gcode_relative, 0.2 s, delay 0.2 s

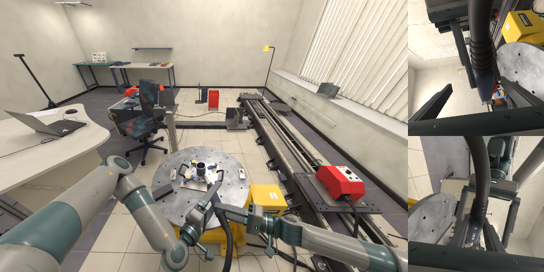R 424 -57 178, 34 93 -11, 11 8 99, 34. L 477 -55 191, 83 -54 -14, -13 7 -99, 128. Base. Head 0 35. Camera 143 -1 750, 81 0 -58, 0 -100 0

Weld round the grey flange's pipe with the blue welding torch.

T1 G91 G1 X2.7 Y0.4 Z-2.5 A0.0 B0.0 C0.0 S23.6
T2 G91 G1 X1.6 Y0.7 Z-2.7 A-0.2 B0.1 C0.0 S127.7
